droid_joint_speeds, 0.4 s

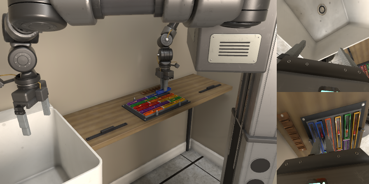R joints 56 83 -117 110 -30 -21 60, 224 -526 55, 2 2 -100, -71 70 0, 17. L joints 92 15 -112 70 -70 9 147, 608 176 226, 0 0 -100, 0 -100 0, 110. Torso joints 845. Base. Camera 200 752 597, 13 -91 -41, -99 -13 -2

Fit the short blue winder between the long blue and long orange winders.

[-0.07, -0.04, -0.02, -0.07, 0.11, 0.03, -0.03, 0.91, 0.00, 0.01, 0.00, 0.02, 0.00, -0.01, 0.01, 0.00, 0.000, 0.000, 0.000, 0.000]
